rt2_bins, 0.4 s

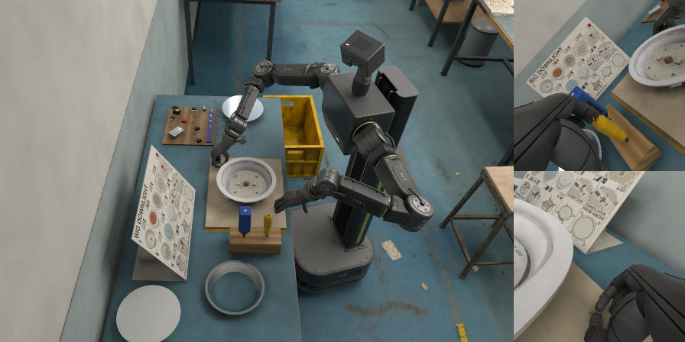R 570 -110 9, 2 37 -93, 99 12 7, 0, tips 15 29 90, 16 46 92, 6 37 59, -9 34 52, -18 33 48. L 418 332 224, 0 0 -100, -91 42 0, 81, tips 13 10 103, 18 -89 104, 3 -90 105, -11 -90 102, -24 -88 86. Base. Camera 847 1167 1410, -22 -64 -74, -96 28 5

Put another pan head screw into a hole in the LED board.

0 128 108 130 117 125 133 255 128 128 128 128 128 128 128 128 128 128 128 128 128 128 128 128 128 128 128 128 128 0 128 128 128 128 128 128 128 128 128 128 128 128 128 128 128 128 128 128
